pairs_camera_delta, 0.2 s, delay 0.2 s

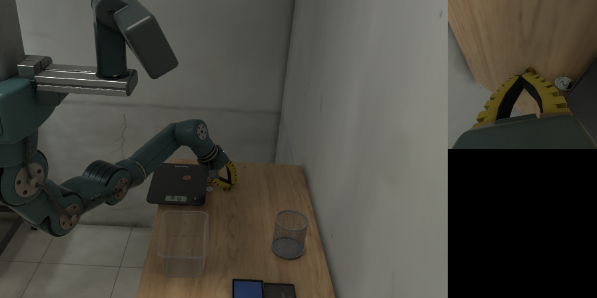R 20 105 1375, 46 65 61, -81 59 -3, 0. Base. Camera 775, 5 -87 -49

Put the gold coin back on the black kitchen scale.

position x=-6 y=+36 z=-47 rotation rx=-2.0 ry=+8.5 rz=+9.6 grip=+1 | base forward=+0 left=+0 turn_left=+0.0
